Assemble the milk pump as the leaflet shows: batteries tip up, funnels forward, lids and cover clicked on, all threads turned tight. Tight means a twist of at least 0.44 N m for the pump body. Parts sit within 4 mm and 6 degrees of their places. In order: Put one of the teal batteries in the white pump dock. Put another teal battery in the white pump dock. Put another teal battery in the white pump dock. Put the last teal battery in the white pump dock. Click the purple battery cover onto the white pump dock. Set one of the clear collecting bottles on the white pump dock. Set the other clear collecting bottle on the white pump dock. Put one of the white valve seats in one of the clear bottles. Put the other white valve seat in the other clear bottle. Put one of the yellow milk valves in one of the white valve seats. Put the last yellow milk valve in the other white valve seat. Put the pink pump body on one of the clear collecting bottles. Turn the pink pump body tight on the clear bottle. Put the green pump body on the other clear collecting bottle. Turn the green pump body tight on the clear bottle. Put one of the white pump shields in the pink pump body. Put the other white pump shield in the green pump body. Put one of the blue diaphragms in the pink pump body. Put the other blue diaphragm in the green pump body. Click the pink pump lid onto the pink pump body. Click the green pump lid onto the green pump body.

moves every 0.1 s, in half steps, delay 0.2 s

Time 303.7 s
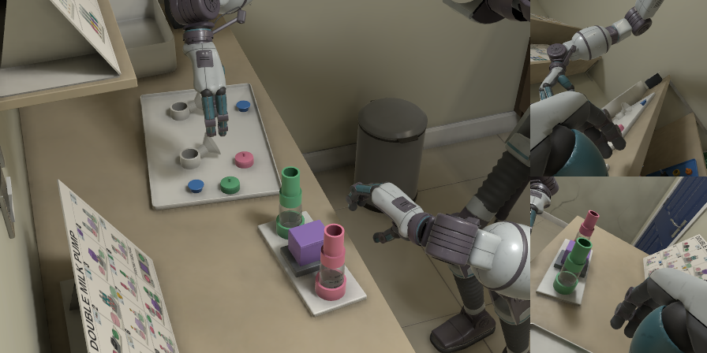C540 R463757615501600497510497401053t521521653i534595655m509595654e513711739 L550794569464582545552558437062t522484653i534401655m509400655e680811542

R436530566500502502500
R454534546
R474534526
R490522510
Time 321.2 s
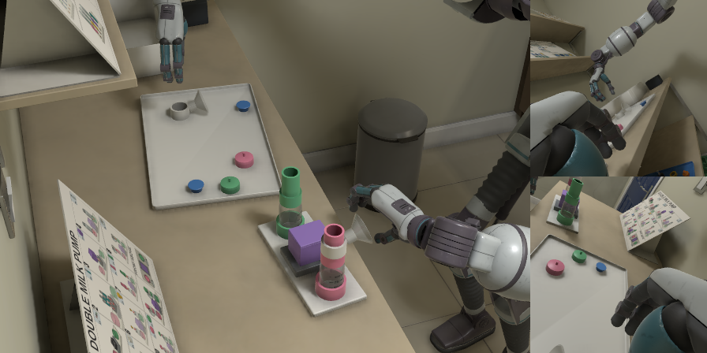C540 R438766681500600497491497400061t522517653i534598655m509599654e532709768 L551795569464582545552558437062t522484653i534401655m509400655e680811542

hold
R498520500t500499500i500502500m500501500
R498542498
R496562498
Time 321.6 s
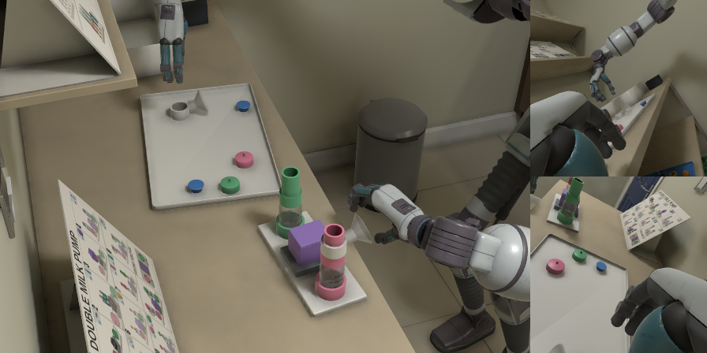C540 R438767681500600498491498400061t522517653i534598655m509599654e532709768 L551794568464582545552558437062t522484653i534401655m509400655e680811542

R496570498498500500500
R498576500
R500574500
R500566500e494510492
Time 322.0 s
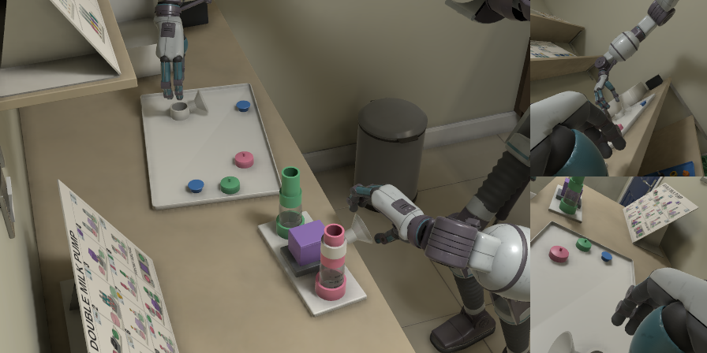C540 R438782681500600497491497400063t521517653i534600655m509599654e531713766 L551794568464582545552558437062t522484653i534401655m509400655e680811541

R500554500
R500538500
R502526500
R502514500
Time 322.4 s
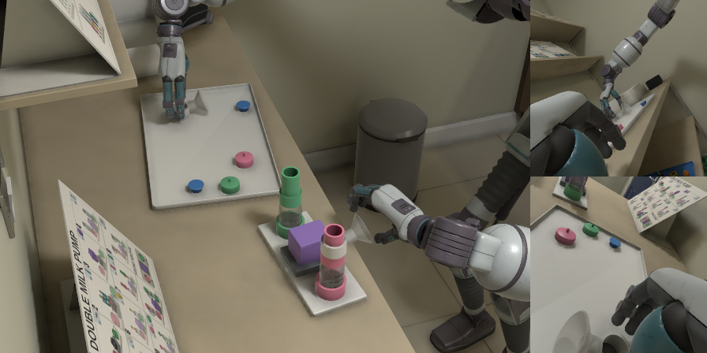C540 R438794681500600497491497400063t521517653i534600655m509599654e530716765 L551794568464582545552558437062t522484653i534401655m509400655e680811541

hold
hold
hold
hold
Rt500502500i500498500m500498500
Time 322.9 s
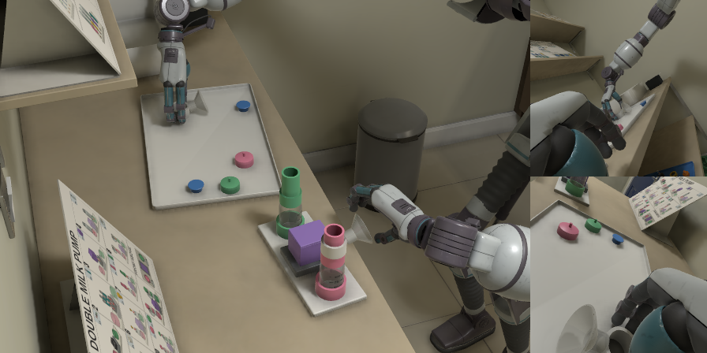C540 R438796681500600497491497400063t521517653i534600655m509599654e530716765 L551794568464582545552558437062t522484653i534401655m509401655e680811541

Rt500506500i500495500m500495500
Rt500509500i500491500m500492500
Rt500511500i500489500m500490500
Rt500501500i499499500m500499500
Rt500508499i499496500m500496499
